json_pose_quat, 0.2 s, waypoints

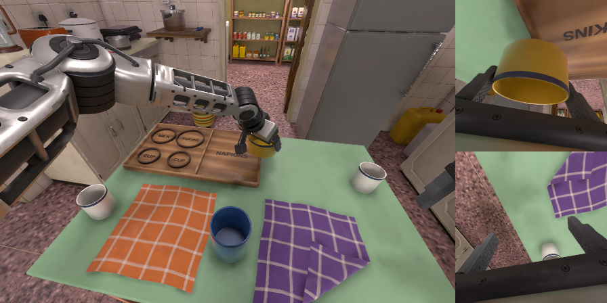R 330 -340 198, 0 0 -100, 15 99 0, 110. L 594 -25 93, 47 -32 -82, 56 83 0, 99. Base. Camera 123 14 452, 74 13 -67, 17 -99 0
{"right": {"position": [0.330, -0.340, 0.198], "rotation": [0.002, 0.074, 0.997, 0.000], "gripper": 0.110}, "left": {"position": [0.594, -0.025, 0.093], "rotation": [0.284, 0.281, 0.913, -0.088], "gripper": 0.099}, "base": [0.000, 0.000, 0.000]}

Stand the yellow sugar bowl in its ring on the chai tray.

{"left": {"position": [0.606, 0.025, 0.093], "rotation": [0.283, 0.280, 0.913, -0.087], "gripper": 0.089}}
